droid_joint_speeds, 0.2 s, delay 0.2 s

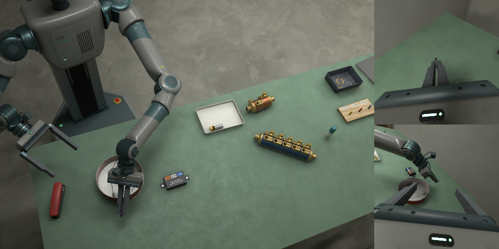R joints 28 47 -5 139 -125 78 10, 592 -256 270, 79 43 -44, 54 -82 18, 128. L joints 74 6 -79 70 -130 52 25, 821 -145 99, 57 -44 -70, -67 -74 -8, 9. Torso joints 673. Camera 1261 -219 1512, -40 31 -86, 52 85 7

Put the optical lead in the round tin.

[0.00, 0.00, 0.00, 0.00, 0.00, 0.00, 0.00, 0.00, -0.10, 0.04, -0.08, 0.00, 0.61, -0.69, -0.90, 1.00, 0.000]
